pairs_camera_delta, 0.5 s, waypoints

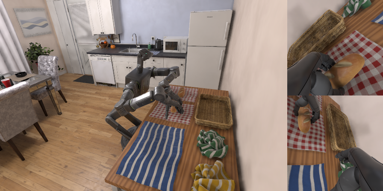R 206 133 1094, 15 93 34, 84 -30 44, 96, tips 15 -12 123, 21 106 124, 4 106 125, -13 107 122, -28 104 102. L 271 98 1381, 6 87 48, -90 -16 40, 56, tips 15 -17 124, 21 -87 125, 4 -88 126, -13 -93 122, -27 -89 109. Base. Camera 1674, -6 -88 -48

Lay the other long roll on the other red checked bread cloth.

R: position x=+0 y=-1 z=+0 thumb thumb_x=+0 thumb_y=+0 thumb_z=+0 ring ring_x=+0 ring_y=+0 ring_z=+0 | L: position x=-1 y=+5 z=+2 rotation rx=-0.2 ry=-0.4 rz=-0.2 grip=-15 thumb thumb_x=+1 thumb_y=-6 thumb_z=+0 index index_x=-1 index_y=+6 index_z=+0 middle middle_x=+0 middle_y=+0 middle_z=+0 ring ring_x=+0 ring_y=+0 ring_z=+0 little little_x=+0 little_y=-1 little_z=+0 | base forward=+0 left=+0 turn_left=+0.0
